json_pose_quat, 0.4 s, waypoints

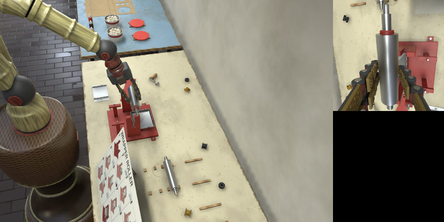R 498 -68 284, 31 -2 -95, -95 -1 -31, 39. Base. Camera 383 -959 1176, 20 64 -74, 97 -26 4
{"arm": {"position": [0.498, -0.068, 0.284], "rotation": [0.105, -0.702, 0.694, -0.120], "gripper": 0.039}, "base": [0.000, 0.000, 0.000]}

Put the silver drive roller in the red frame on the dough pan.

{"arm": {"position": [0.488, 0.002, 0.230], "rotation": [0.115, -0.708, 0.695, -0.040], "gripper": 0.028}}
